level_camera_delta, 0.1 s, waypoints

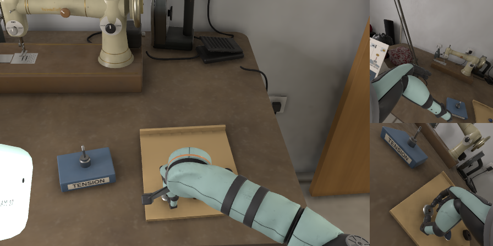R -4 734 607, 0 100 0, -24 0 97, 12, tips 14 22 90, 14 56 91, 5 37 58. L -335 422 474, 59 57 57, 74 -10 -66, 81, tips 13 10 103, 18 -89 104, 3 -89 105. Base. Camera 1511, 3 65 76, 100 -4 0

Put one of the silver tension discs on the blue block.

R500490500499500500497t500501499i500497499m500500499 L500500500 B500500500
